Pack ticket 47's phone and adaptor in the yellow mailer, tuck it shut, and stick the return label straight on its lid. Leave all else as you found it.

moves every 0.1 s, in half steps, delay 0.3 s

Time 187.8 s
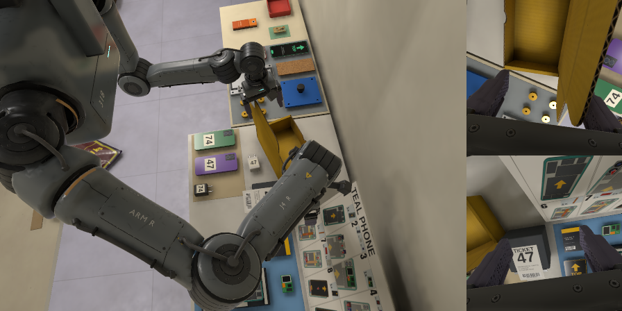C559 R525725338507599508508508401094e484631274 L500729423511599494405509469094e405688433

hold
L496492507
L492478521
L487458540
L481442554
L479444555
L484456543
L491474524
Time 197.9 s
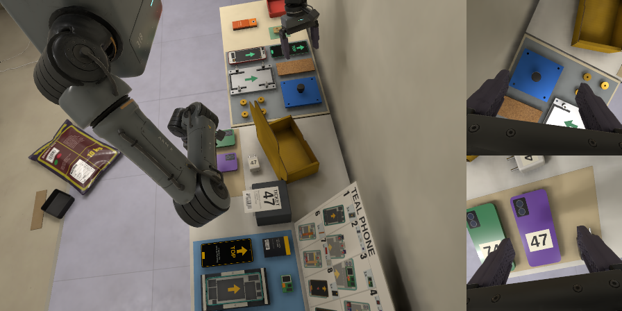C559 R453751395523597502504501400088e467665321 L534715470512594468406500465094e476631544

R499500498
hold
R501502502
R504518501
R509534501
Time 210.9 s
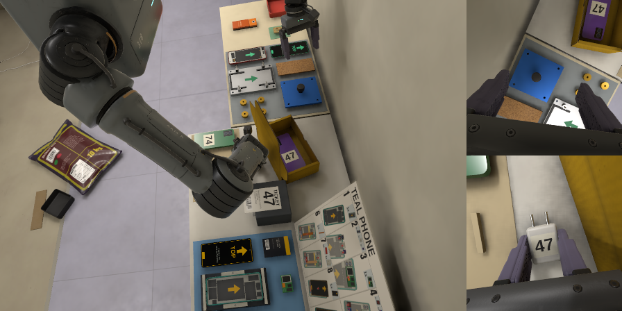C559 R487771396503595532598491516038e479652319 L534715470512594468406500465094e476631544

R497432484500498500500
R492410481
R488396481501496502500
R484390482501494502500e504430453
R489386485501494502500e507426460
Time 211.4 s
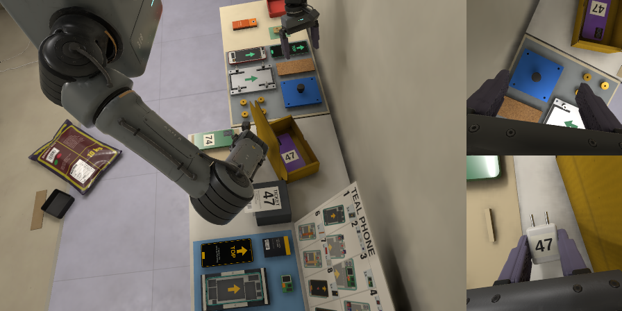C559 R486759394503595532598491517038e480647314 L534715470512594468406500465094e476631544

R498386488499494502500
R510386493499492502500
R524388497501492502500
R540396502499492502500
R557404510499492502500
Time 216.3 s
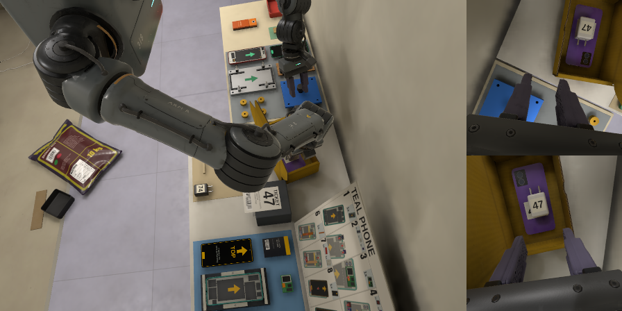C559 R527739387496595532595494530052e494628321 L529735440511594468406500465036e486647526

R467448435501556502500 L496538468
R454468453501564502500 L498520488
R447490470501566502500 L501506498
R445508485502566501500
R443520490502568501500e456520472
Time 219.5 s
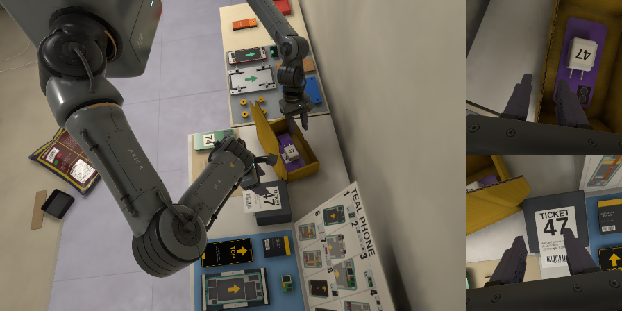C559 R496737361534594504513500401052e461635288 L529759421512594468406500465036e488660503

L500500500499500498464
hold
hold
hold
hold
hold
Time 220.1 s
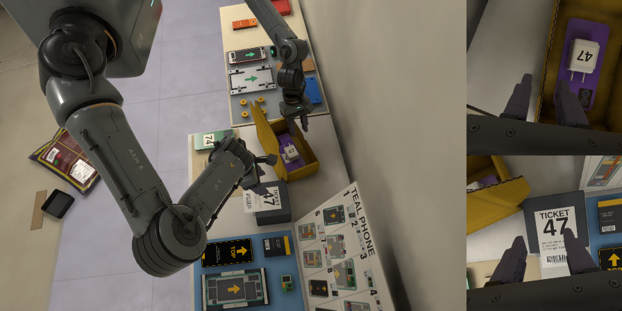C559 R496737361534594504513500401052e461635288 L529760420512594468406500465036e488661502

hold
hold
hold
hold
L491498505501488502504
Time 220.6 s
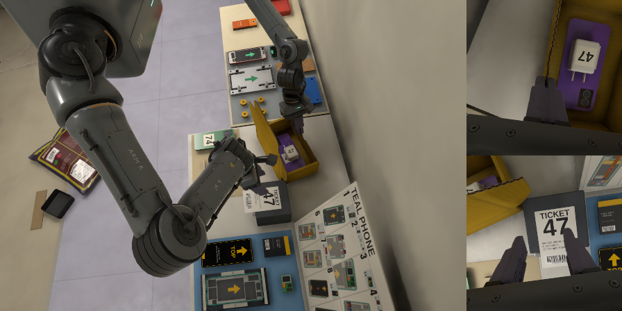C559 R496737361534594504513500401052e461635288 L529760420512594468406500465003e488661502

L483496512501476502500
L476496518500466500500
L474496518500460500500
L472498517498460501500
L469498516498460501500
L467498514500458500500
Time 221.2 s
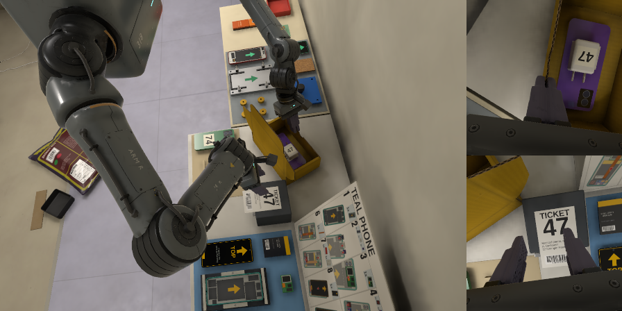C559 R496737361534594504513500401052e461635288 L525760423518594471415500447003e484663506

L467498510500458500500
L468500506500460500500
L468500506500460500500
L468500504500458500500
L467498502500458500500
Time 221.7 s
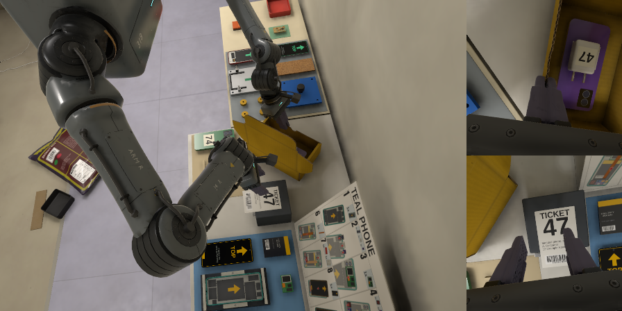C559 R496737361534594504513500401052e461635288 L516759427528594481443500418003e475667511

L466498500498460501500
L468500497498460501500
L470502497500458500500
L471502494500460500500
L473502494500466500500
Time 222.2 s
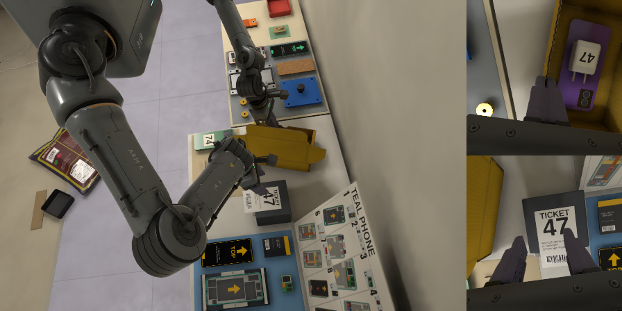C559 R496737361534594504513500401052e461635288 L507759427534594493479500402003e467673511

L479502494500472500500
L488502495500484500500
L498502499500496500519
hold
hold
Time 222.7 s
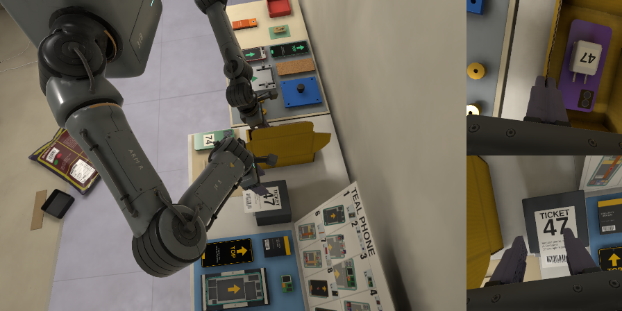C559 R496737361534594504513500401052e461635288 L500760426534594504512500401003e461677506

hold
hold
hold
hold
hold
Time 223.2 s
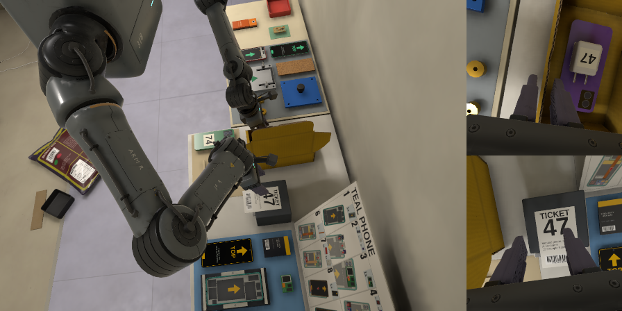C559 R496737361534594504513500401052e461635288 L500760426534594504512500401022e461678506

R492490509499500504480 L493480498
R481478519500500506500 L489458497500504500500
R467462535499500511500e537498524 L491436492501524496500
R455450551499500517500 L498420486500548492500
R455444566496502522500 L515416481499564490500
R454444575495502525500e608488599 L528422475500574492538e505486524
R465454578495500525500e619456614 L537430470499578498500e490508495
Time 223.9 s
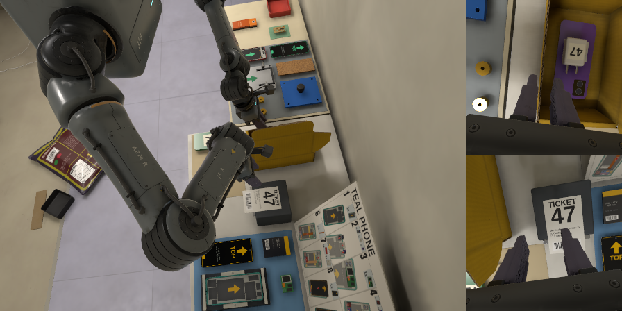C559 R490731366528596504513501401039e465635290 L498749424536593499499500400022e460677509

R476470572494500527500e604442615 L544436466501576504500e508514464
R486490557495500525500e569454594 L552442465506576505500
R495504539497500518500e539470559 L557446466509576508500e596472439
R498508520e517486528 L559454467511574509500e630434448
R500502506499500504500 L562458469515574508500e642402452
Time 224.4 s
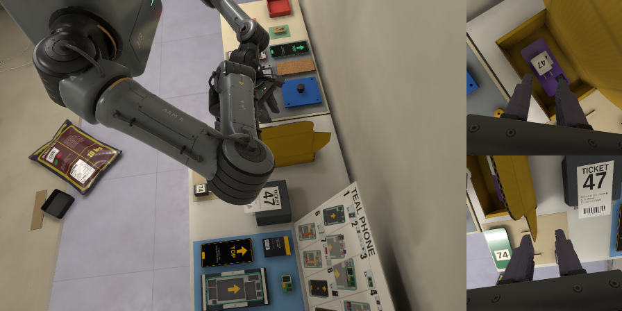C559 R481719386506600501512500401032e491628315 L507729417530592474434500425042e463675511

L562466471519574507500e634386444
L564472470518574505500e615378431
L563480472520574502500e593376421
L560488477520574498500e572378409
L556496479519574494500e550388403
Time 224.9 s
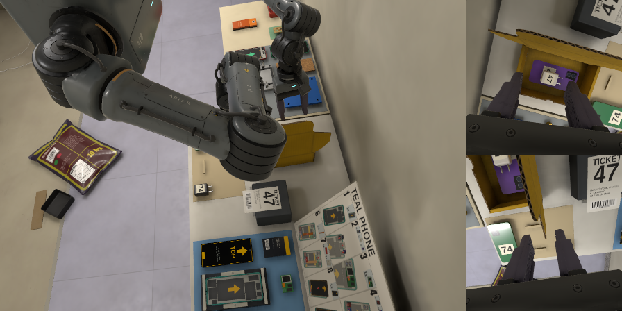C559 R480721390500600500512500401032e496624324 L524718408504597475401501487060e495656496

L552502480517574493500e530402399
L541512483514572491500e513422406
L532520488512570490500e502448418
L521520494508556493500
L513516496505538494500
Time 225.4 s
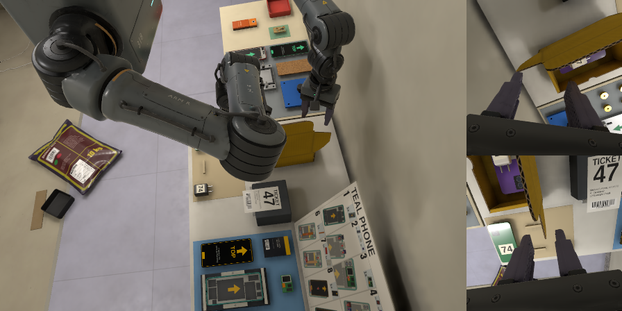C559 R480721390500600500512500401032e496624324 L539717402496600493416500555060e513624471

L506510498501520498500
hold
hold
L498500501500500500500
hold
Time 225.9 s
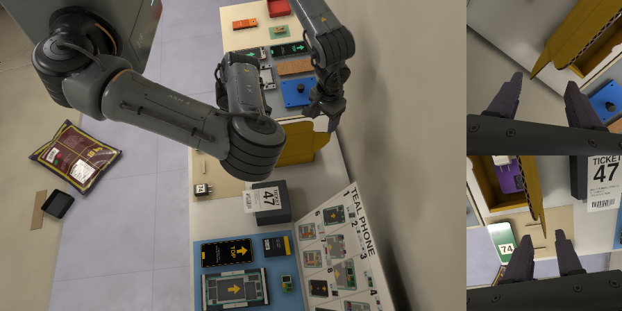C559 R480721390500600500512500401032e496624324 L544721400500600500443500582060e512618458

R500506500 L500506500
R502520499 L501518502
R500530500 L499532502500498500500
R500536500 L499538502
R500538500 L500538500
R499534498 L500534500
R500526500 L500524500
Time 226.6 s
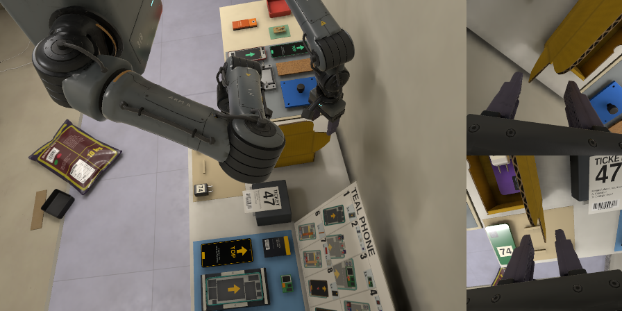C559 R480724389500600500512500401032e495627324 L544724401500600500443500582060e511620457

L501512502
hold
hold
R500500500500498500468 L499500498500500500460
L500500500500500500460
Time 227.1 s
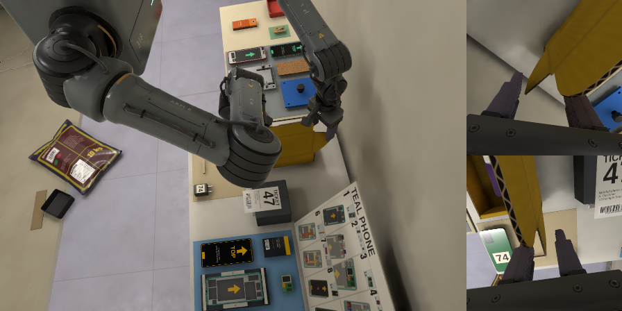C559 R480732389500600500512500401032e494631324 L544732401500600500442500582060e509625454

L500500500500500500460
hold
L500500500500500500460
L500500500500500500466
hold
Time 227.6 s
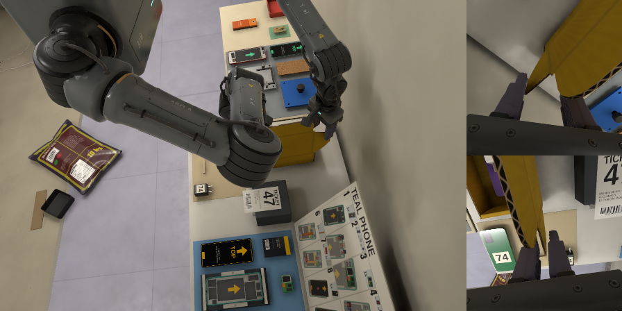C559 R480732390500600500513500401009e494631324 L544732401500600500442500582041e509625454

hold
hold
hold
R498500499
hold
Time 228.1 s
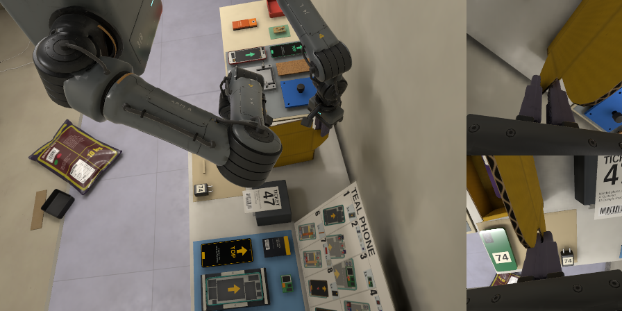C559 R480732390500600500513500401002e494631324 L543732401500600500443500582007e509625454

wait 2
R497500503500514500505 L499500504500488500505
R497500509500532500500 L497500509500476500500
R498500515500546500500 L493500512500466500500
R501500516500558500500 L490500514502456499500
R506500519500576500500 L487500512502444499500
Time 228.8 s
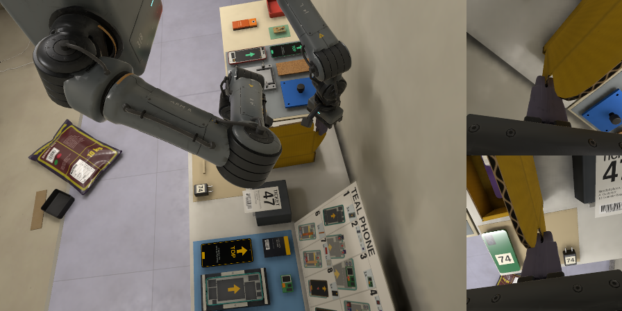C559 R480732390500600500505500400002e494632324 L543732401500600500438500579002e509625455

R511500522499590498500e498518515 L484500509500436500500
R515500523499596498500e509500522 L484500509500432500500
R519500521499594498500e510496520 L481500508500434500500
R521500514500590500500e507496515 L482500503500436500500
R522500510500586500500e508490512 L481500500501438502500
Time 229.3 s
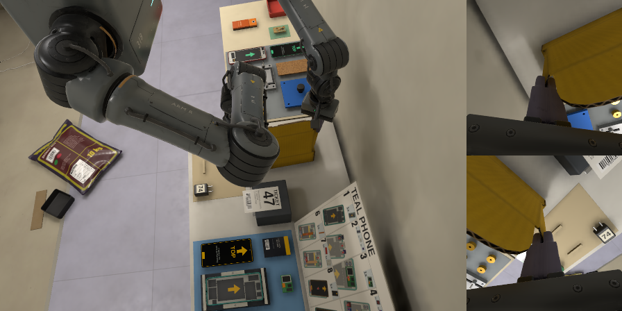C559 R482732395500600500441500419002e493636327 L540732404500600499408500540002e510628461

R521500506499578498500e504496505 L483500499501444502500
R518500503499566498500e498506501 L485500498500454500500
R513500502499546498500 L489500499500468500500
R508500500500526500540 L493500498501480502500
R502500499500500500540 L499500498501496502500
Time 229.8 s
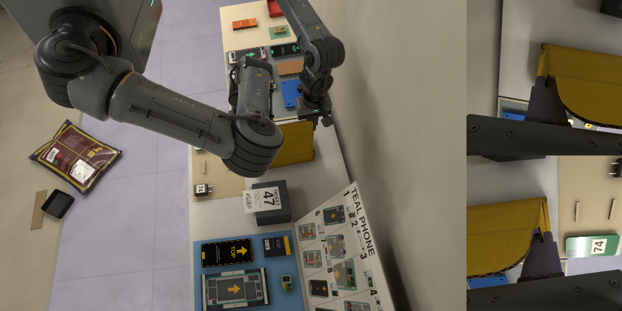C559 R487732399500600500401500486002e495635331 L535732405500600499401500484002e509633466

R494500500500474500540 L502500499500510500500
R487500500500456500540 L504500501500522500500
R484500496500444500540 L507500502500528500500
R481500493500436500537 L507500502500524500500
R484500496499432498500e509484508 L506500500500518500500
